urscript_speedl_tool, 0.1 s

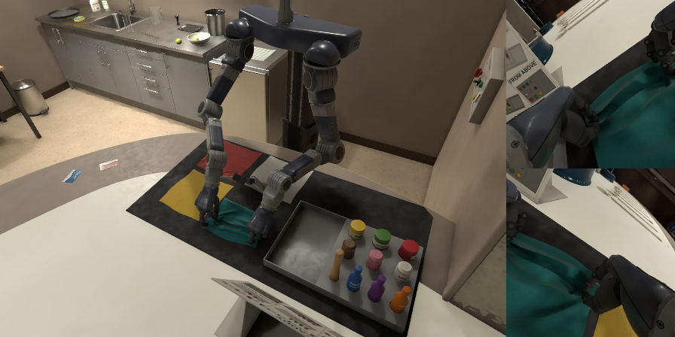R -197 975 792, 8 99 -7, -48 -3 -87, 16, tips 16 31 123, 21 42 122, 7 82 125, -10 43 56, -22 42 51. L -34 975 705, -10 99 4, 54 2 84, 12, tips 16 -29 123, 22 -42 123, 6 -69 124, -10 -43 56, -22 -42 51. Base. Camera 989, -3 67 74, 100 4 0

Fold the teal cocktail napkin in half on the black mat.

speedl(in_tool([0.004, 0.001, -0.003, 0.00, 0.00, 0.00]), a=5) # right
rq_move(254) # right
set_thumb([0.000, 0.000, 0.000]) # right
set_index([0.000, 0.000, 0.000]) # right
set_middle([0.000, 0.000, 0.000]) # right
set_ring([0.000, 0.000, 0.000]) # right
set_little([0.000, 0.000, 0.000]) # right
speedl(in_tool([0.004, -0.001, -0.006, 0.00, 0.00, 0.00]), a=5) # left
rq_move(255) # left
set_thumb([0.000, 0.000, 0.000]) # left
set_index([0.000, 0.000, 0.000]) # left
set_middle([0.000, 0.000, 0.000]) # left
set_ring([0.000, 0.000, 0.000]) # left
set_little([0.000, 0.000, 0.000]) # left
set_base([0.000, 0.000, 0.00])
